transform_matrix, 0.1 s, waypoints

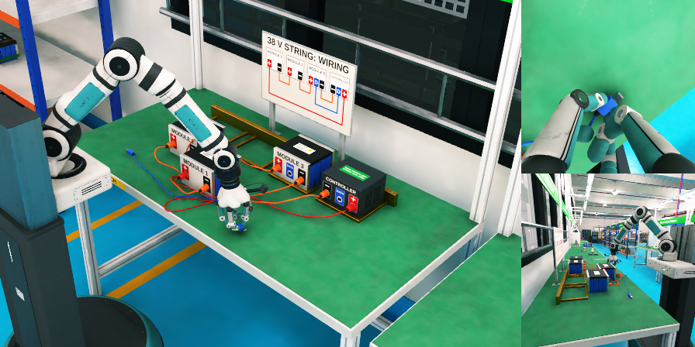R 396 -440 23, 6 -16 -99, -99 11 -8, 12, tips 0 -16 147, -20 6 93, 5 11 142, -8 13 147, -26 -8 108. Base. Camera -843 -1760 1394, 60 59 -54, 71 -71 1
matrix: -0.121 -0.991 0.061 0.396 -0.981 0.110 -0.160 -0.440 0.152 -0.079 -0.985 0.023; gripper: 0.012; thumb: 0.000 -0.016 0.147; index: -0.020 0.006 0.093; middle: 0.005 0.011 0.142; ring: -0.008 0.013 0.147; little: -0.026 -0.008 0.108
base: 0.000 0.000 0.000

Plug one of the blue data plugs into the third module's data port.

matrix: -0.120 -0.991 0.065 0.395 -0.980 0.107 -0.166 -0.440 0.158 -0.083 -0.984 0.054; gripper: 0.000; thumb: 0.000 -0.009 0.145; index: -0.020 0.007 0.093; middle: 0.000 0.000 0.135; ring: -0.005 0.008 0.145
